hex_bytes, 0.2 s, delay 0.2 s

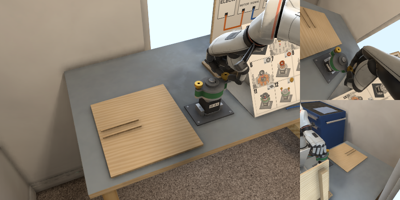R 211 512 650, 20 97 16, -64 0 77, 5, tips 24 47 153, 26 86 155, 9 61 98, -14 57 87, -30 57 78. Camera 635, -5 67 74, 100 7 0

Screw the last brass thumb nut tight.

8017EE7FD8927FEA1AFFF7F27AC8227F184F81E8007FF7E07FA8057E17FC8097E8
